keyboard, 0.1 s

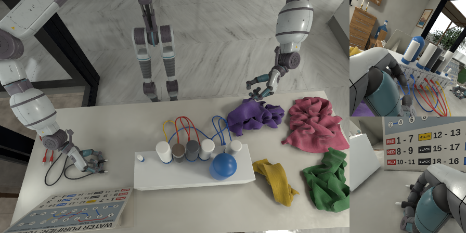R -436 970 207, 69 71 15, 21 0 -98, 0, tips 25 46 134, 26 79 136, 9 54 92. L 320 781 496, -89 43 -14, -6 18 98, 11, tips 24 -36 133, 26 -81 135, 9 -55 93. Base. Camera 970, -5 90 43, 100 5 0

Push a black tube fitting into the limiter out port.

R> s1 thumb 0 4 -3 index 1 -6 -3 middle 0 0 -1
